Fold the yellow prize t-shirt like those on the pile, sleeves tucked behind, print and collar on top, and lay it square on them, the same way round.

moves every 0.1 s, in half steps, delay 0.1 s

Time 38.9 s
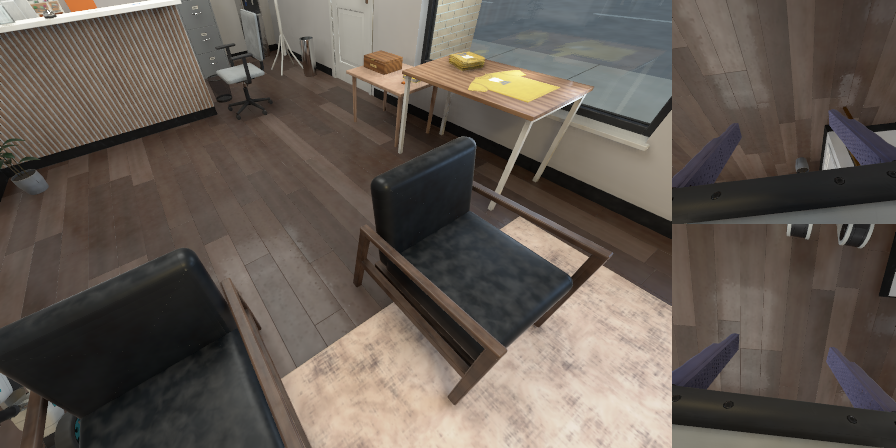C546 R128628426500600500411500454128e196587406 L055624400477591536416500446128e037572313

B537498453
R502502501 L501500503 B541498448
B544498443
B548498438
L502502501 B552497433
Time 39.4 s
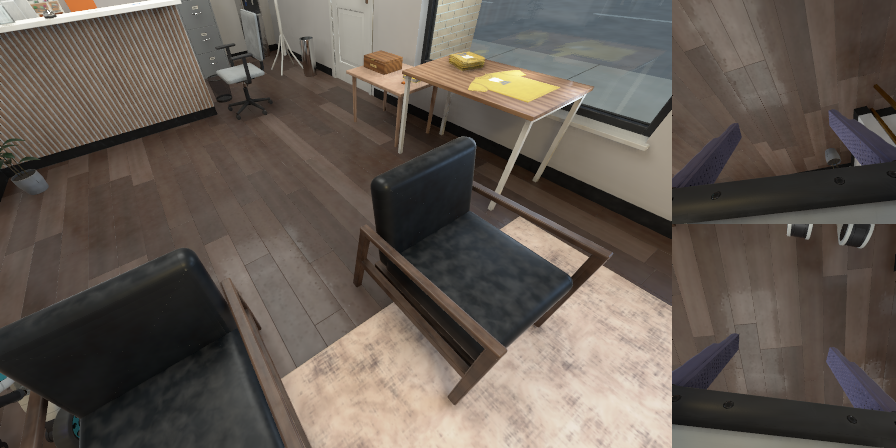C546 R147628450500600500404500472128e211587417 L070624439485591539407500464128e036572359

B555496429
B557496426
B559496424
B561496421
B563495419
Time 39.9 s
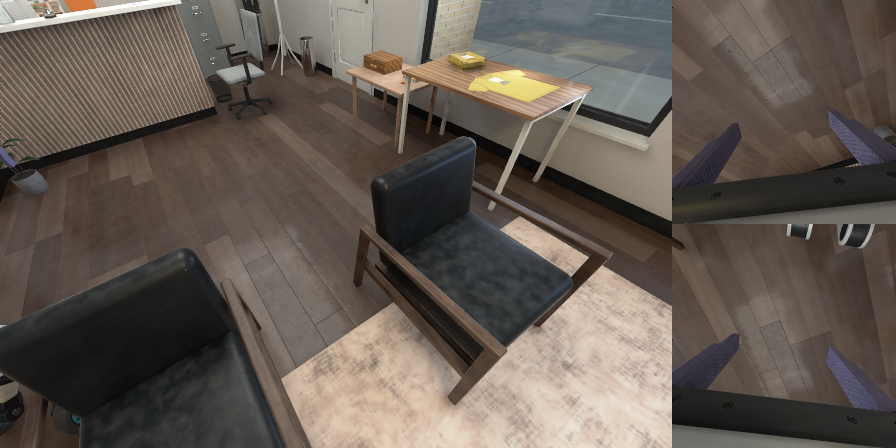C546 R181628476500600500400500500128e233587427 L104624487496591542400500491128e049572421

R503500499 B564495418
B565495417
B565495416
B565495416
L503498499 B564495417
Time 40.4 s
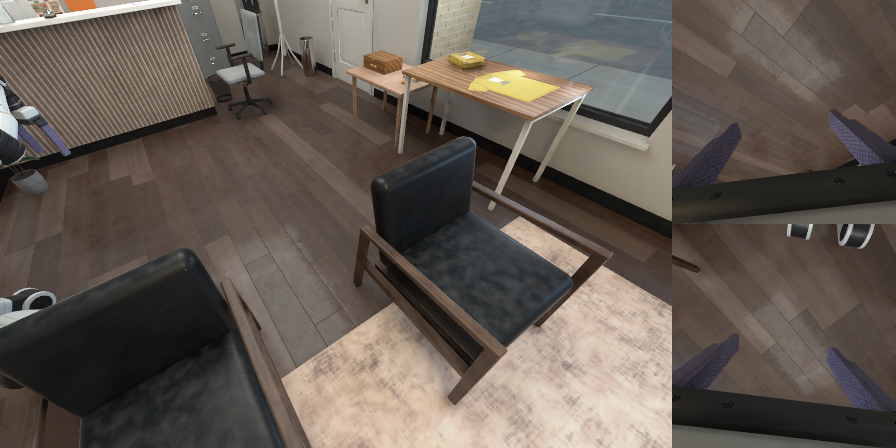C546 R222628492500600500404500528128e256587430 L151624525508591541402500520128e075572471

B563495418
B562495420
B561496422
R500500500 B559496425
B556496427
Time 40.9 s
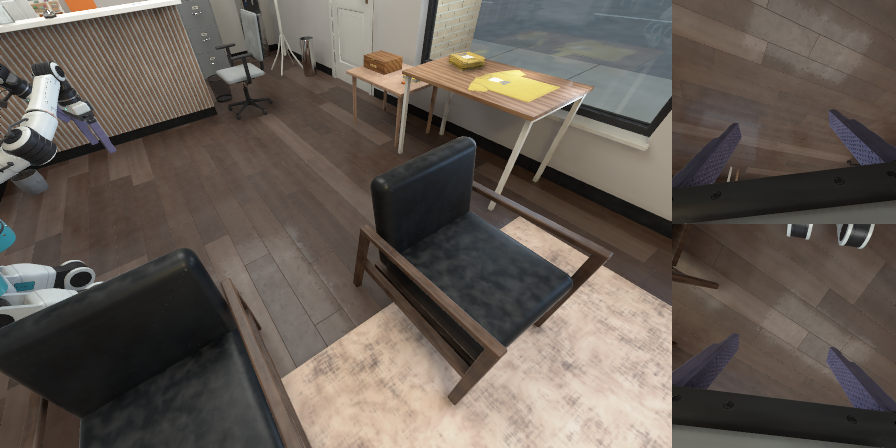C546 R273628495500600500419500559128e287587425 L218624549522591536414500551128e134571527

B553497431
L498500499 B551497435
B547497440
B543498444
B539498449
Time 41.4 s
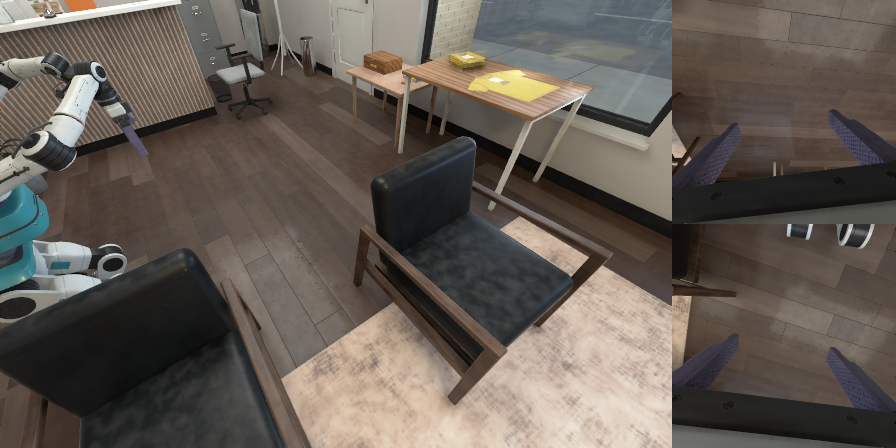C546 R311628486500600500436500577128e305587415 L270624552530591530430500571128e182572552

B536499454
R499500502 B531499460
B526499466
L497498501 B521499473
B517500479
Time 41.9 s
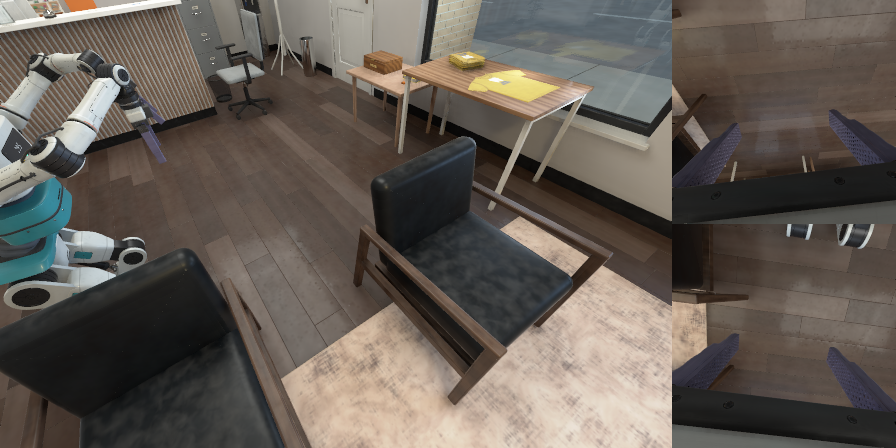C546 R332628476500600500449500586128e315587407 L303624547534591525442500581128e213572560

B512500485
R499500502 L497500501 B507500491
hold
hold
hold
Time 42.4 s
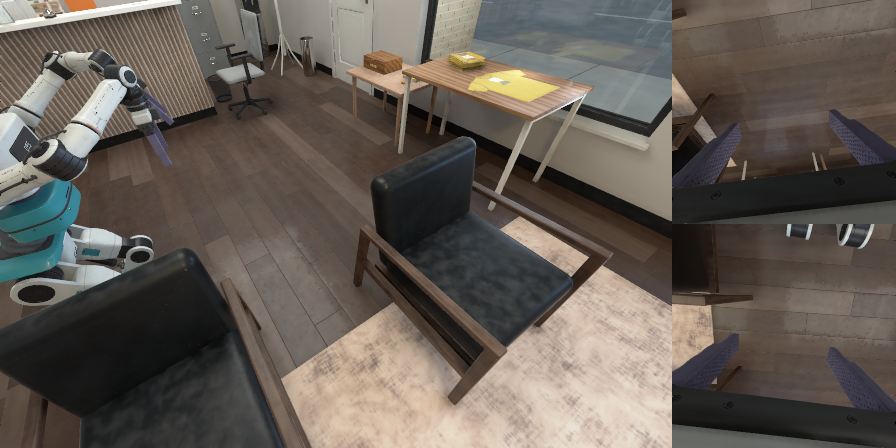C546 R337628473500600500453500588128e317587405 L310624545535591523445500584128e219572562

B502500499
B506500499
B511500500
B516500500
B521500500
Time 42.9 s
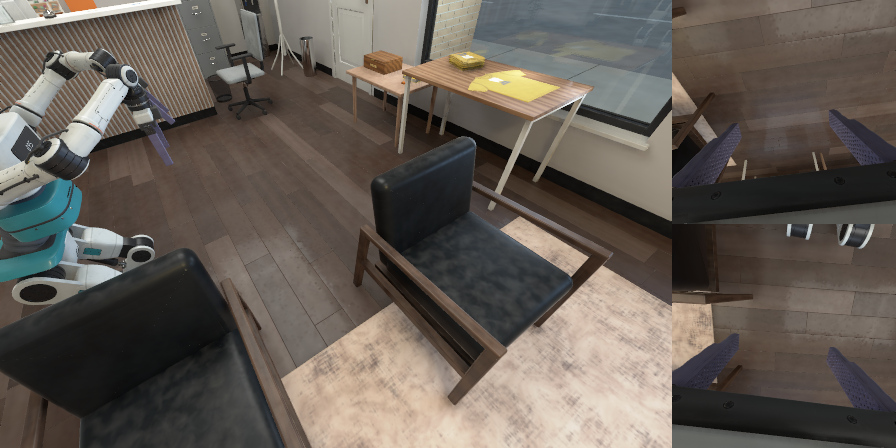C546 R340628474500600500453500588128e321587407 L313624547536591523445500584128e223572564

B526500499
B530500499
B534500499
B538500500
B542500500
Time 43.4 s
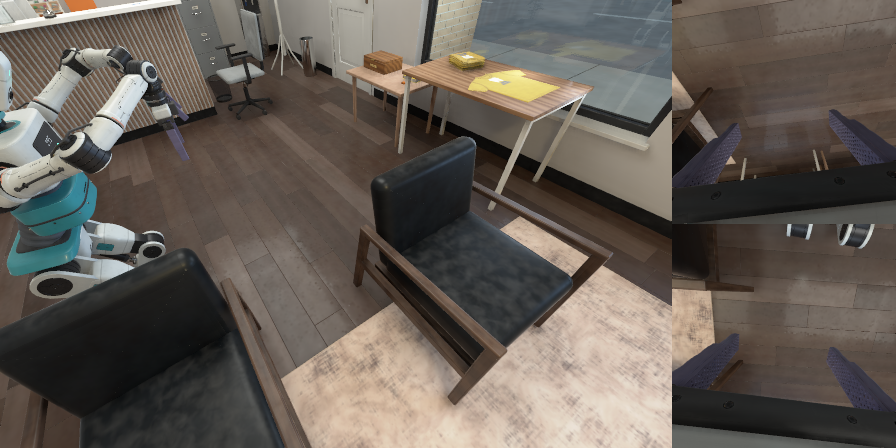C546 R354628481500600500453500588128e336587415 L328624554536591523445500584128e238572572

B546500499
B550500499
B554500499
B557500499
B560500499
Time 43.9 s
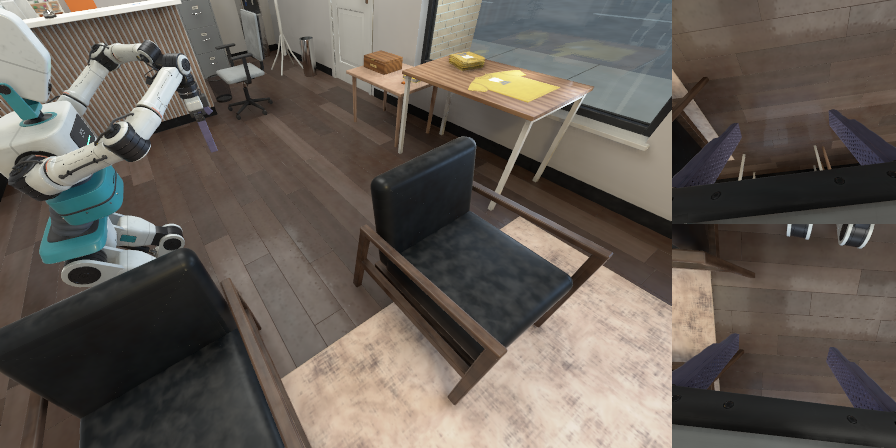C546 R378628494500600500453500588128e361587428 L352624567536591523446500584128e264572585

B562500499
B565500499
B567500499
B569500498
B570500498
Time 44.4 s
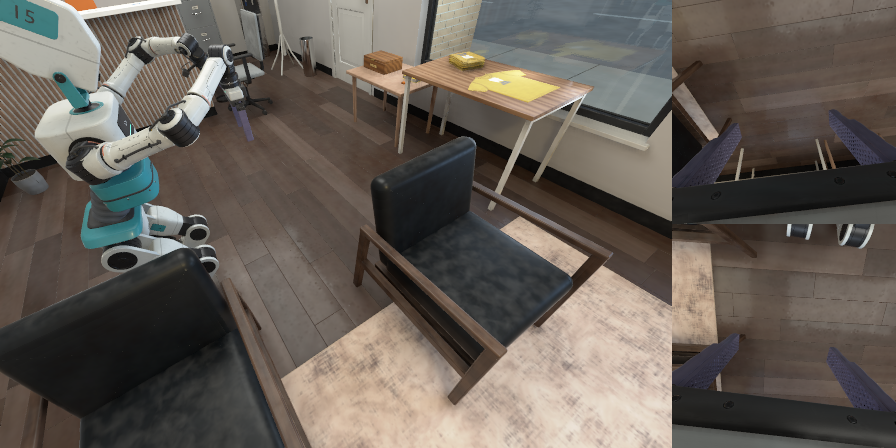C546 R410628510500600500454500589128e393587444 L384624583536591523446500584128e296572602

B572500499
B573499499
B574499499
B574500499
B574500499
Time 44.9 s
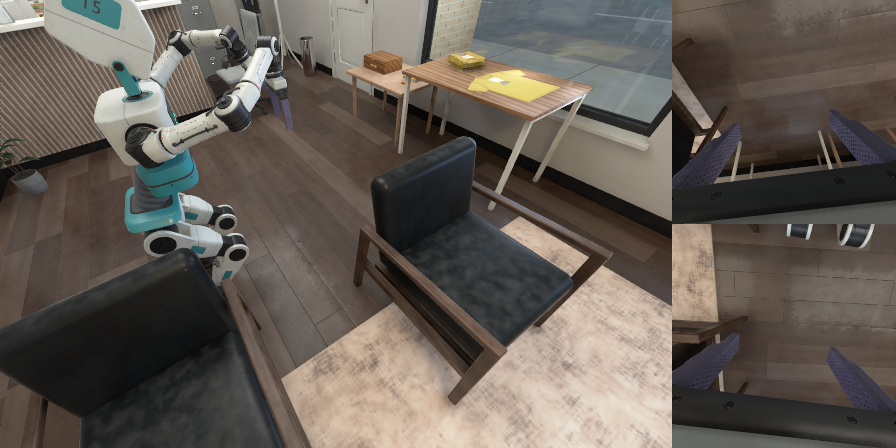C546 R442628526500600500454500589128e421587459 L417624599536591523446500584128e325572617

B574500498
B573500498
B572500499
B571500499
B569500499
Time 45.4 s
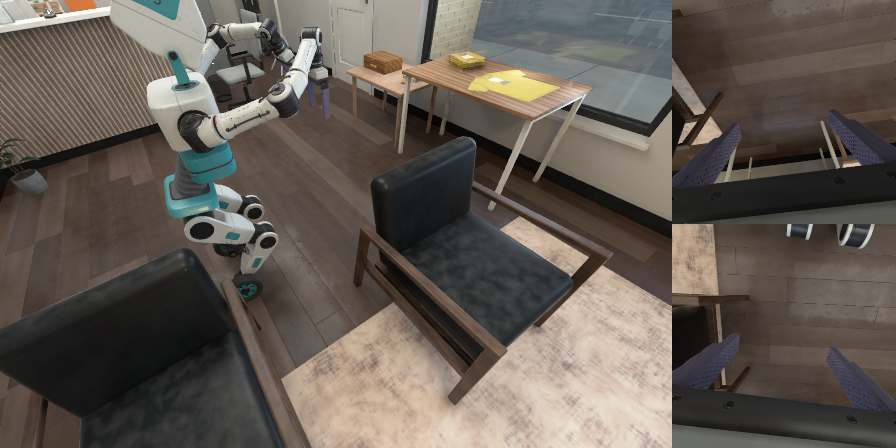C546 R482628546500600500455500589128e464587480 L457624619536591522447500585128e369572639

B567500499
B565500499
B563500499
B560500499
B557500499
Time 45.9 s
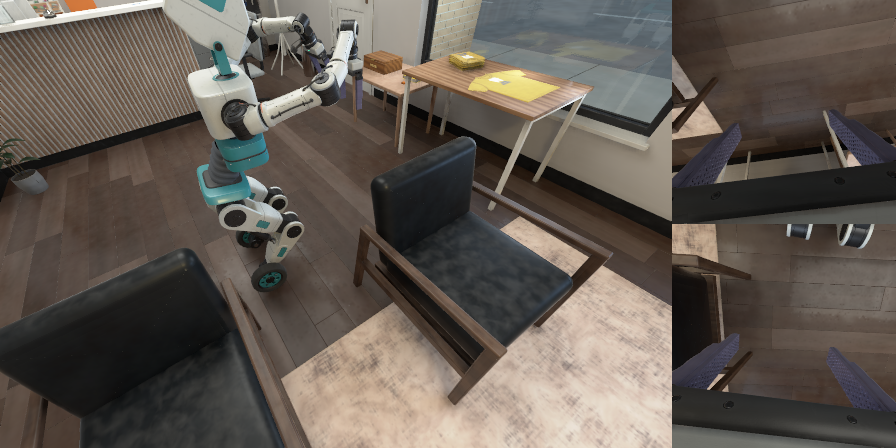C546 R514628561500600500455500589128e495587496 L489624635536591522447500585128e401572655

B554500499
B551500499
B547500499
B543500499
B539500499
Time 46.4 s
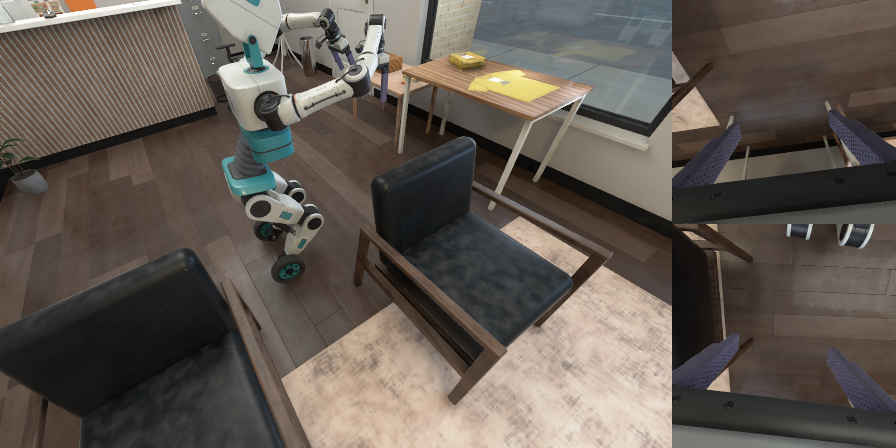C546 R540628574500600500455500589128e520587508 L515624647536591522447500585128e426572667

B534500499
B530500500
B526500500
B521500500
B516500499
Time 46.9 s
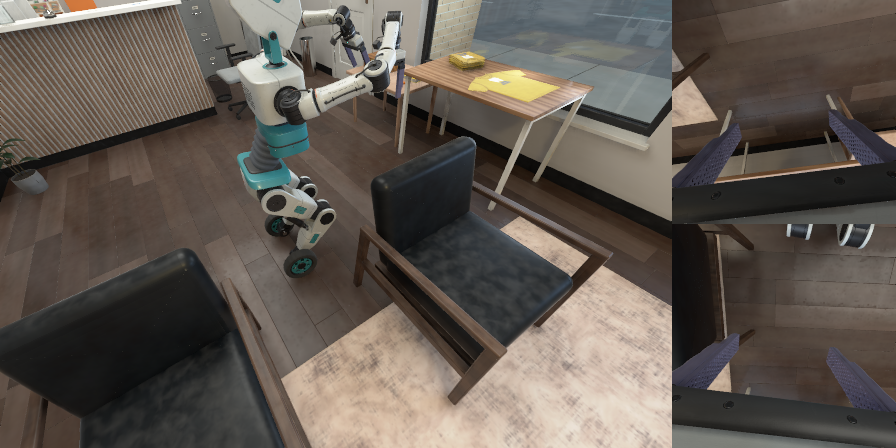C546 R555628581500600500455500590128e534587515 L531624655536591522448500585128e440572674

B512500499
B507500500
B503500500
B504500500
B509500500
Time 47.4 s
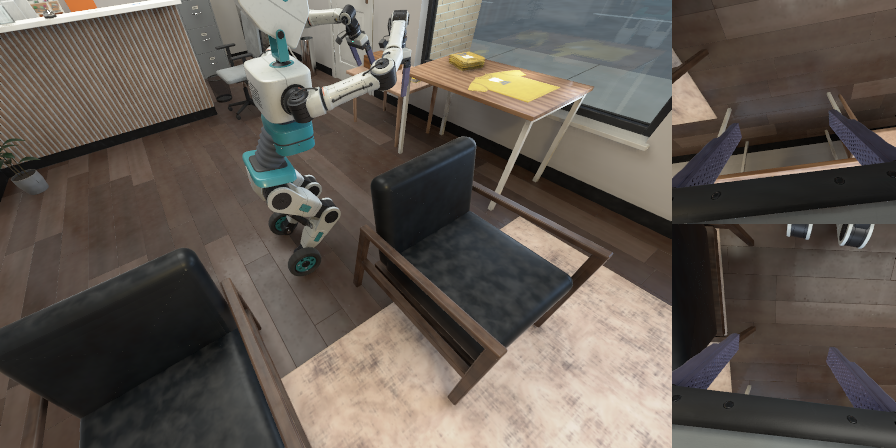C546 R559628583500600500456500590128e537587516 L535624656536591522448500585128e444572676

B517500501
B523500501
B529500500
B534500500
B540500501
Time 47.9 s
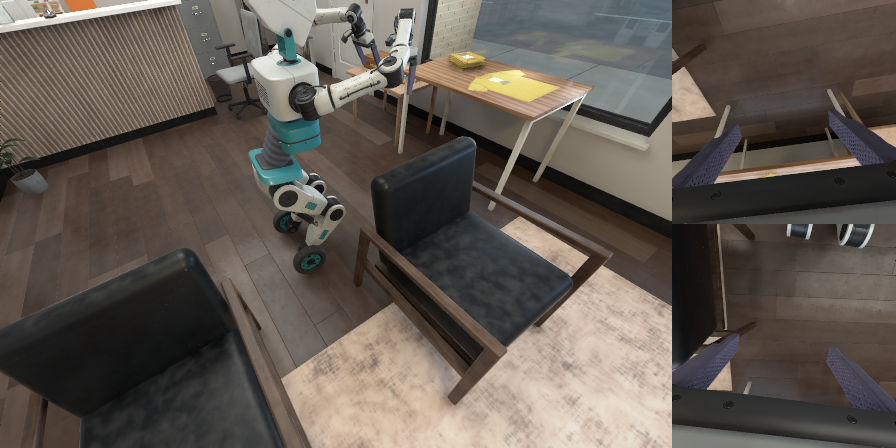C546 R568628587500600500455500590128e546587521 L543624661536590522448500585128e452572680

B545500501
B550500501
B554500501
B558500501
B561500501
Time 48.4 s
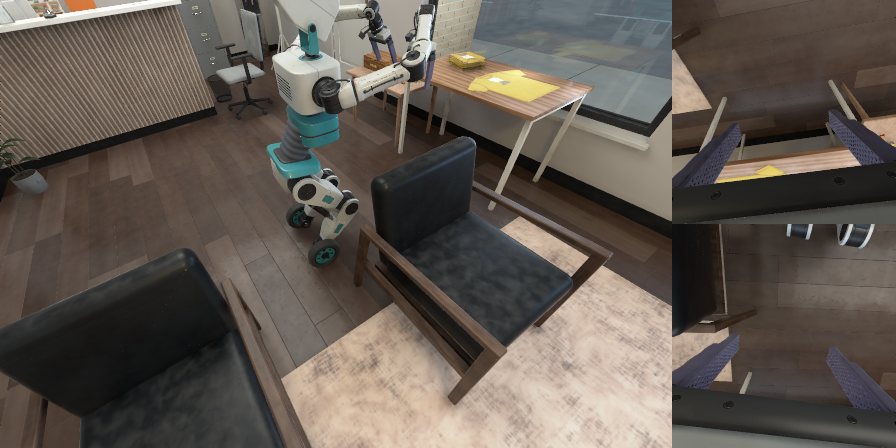C546 R594628601500600500455500589128e575587536 L569624674536591522447500585128e481572694

B564500501
B567500501
B569500501
B571500502
B572500502
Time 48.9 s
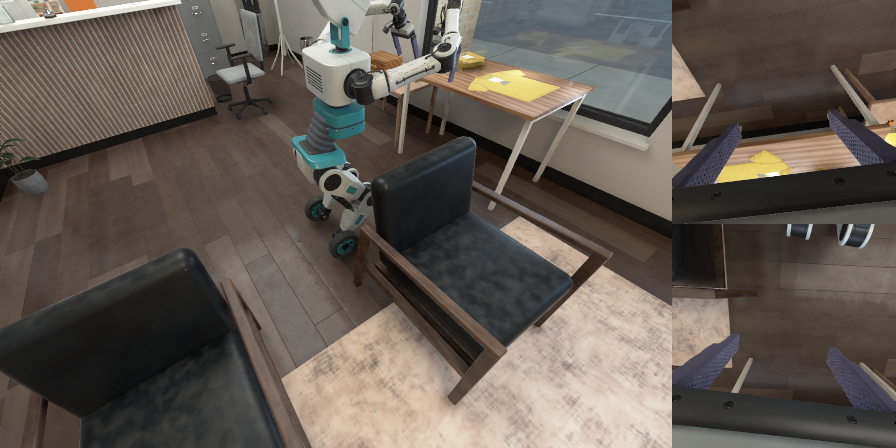C546 R626628618500600500455500589128e608587553 L601624691536591522447500585128e513572711

B572500501
B572500501
B572500501
B571500501
B569500501
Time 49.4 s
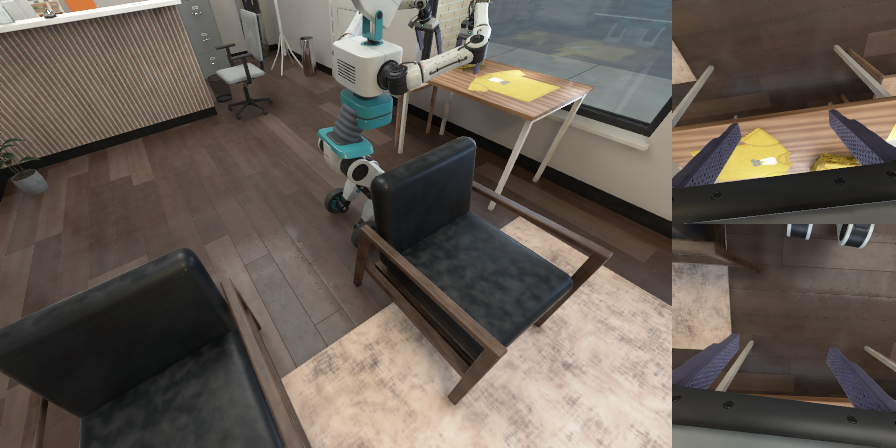C546 R662628637500600500454500589128e644587572 L636624710536591523446500584128e548572730

B567500502
B564500502
B561500501
B557500501
B553500501
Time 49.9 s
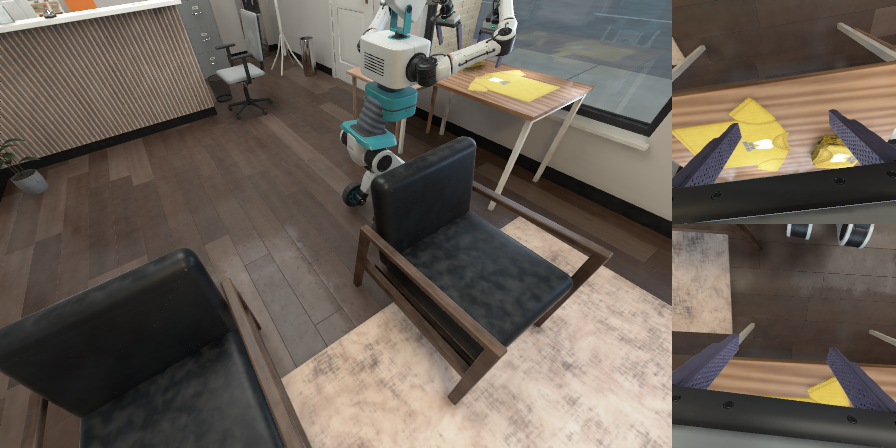C546 R690628652500600500454500589128e669587585 L665624726536591523446500584128e573572743

B549500501
B544500500
B538500500
B533501501
B528501501
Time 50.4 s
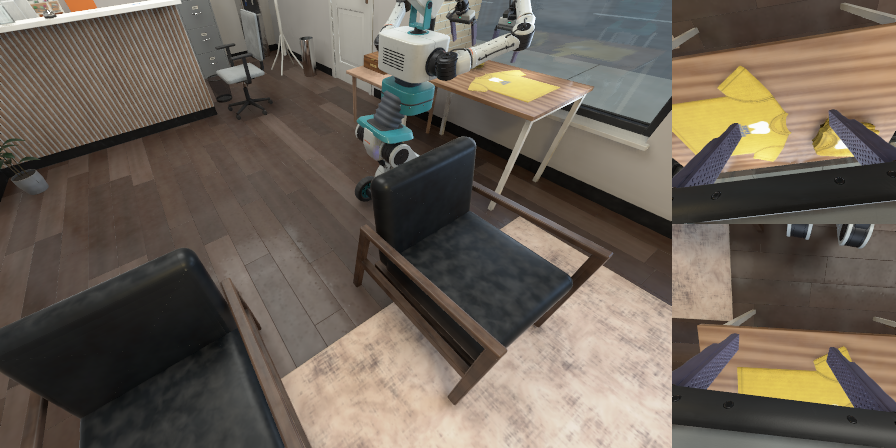C546 R715628666500600500454500589128e695587600 L689624739536591523446500584128e599572757

B522500500
B515499500
B509500500
hold
hold
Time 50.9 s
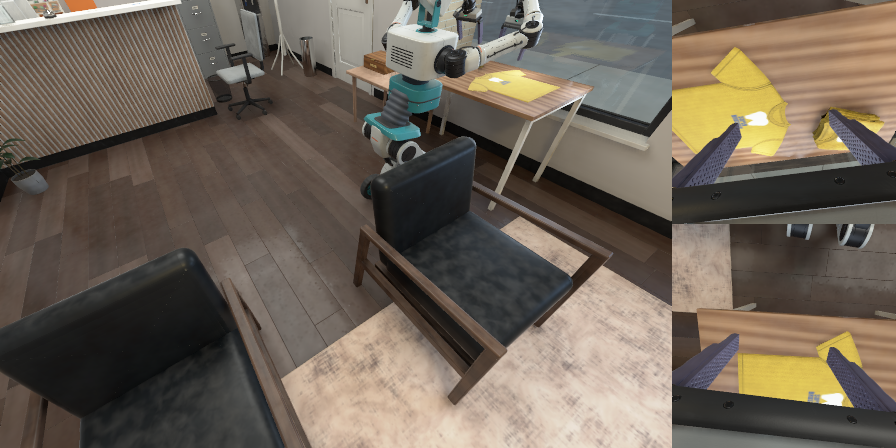C546 R723628670500600500453500589128e702587603 L697624743536591523446500584128e605572760

hold
hold
hold
hold
B507500501
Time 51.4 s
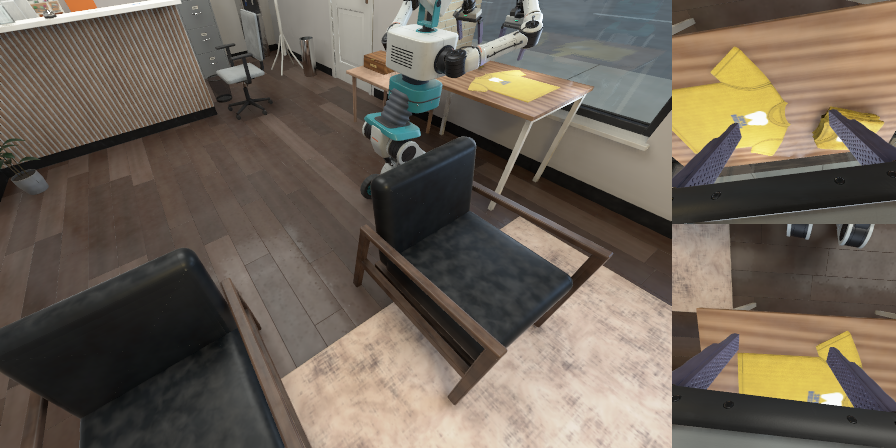C546 R723628670500600500453500589128e702587603 L697624743536591523446500584128e605572760

B517500502
B529500503
B540500504
B549500505
B556500506
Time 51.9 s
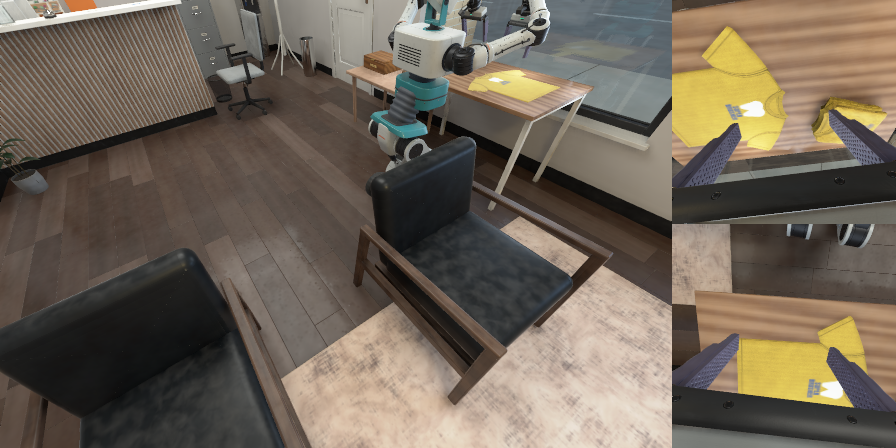C546 R737628680500600500452500588128e718587612 L710624753536590523445500583128e619572769

B561501506
B564501507
B564500507
B563500507
B560500506
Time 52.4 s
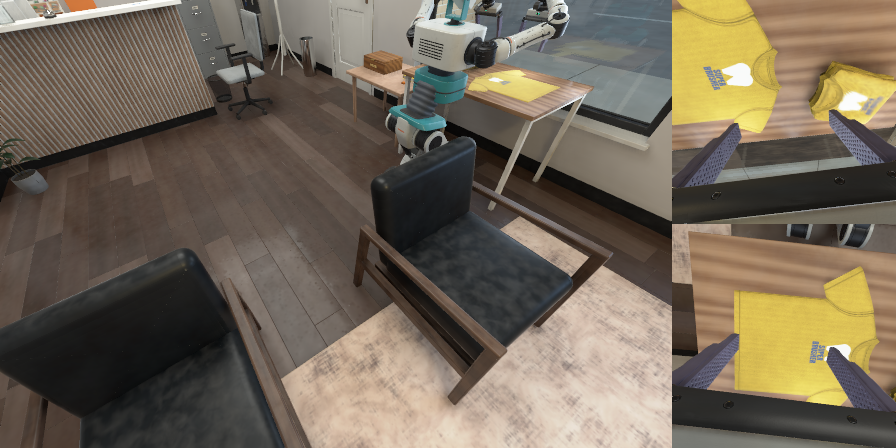C546 R767628700500600500450500587128e749587633 L738624772535591524443500582128e646572786

B554501506
B547501505
B538500504
B528500503
B517500502
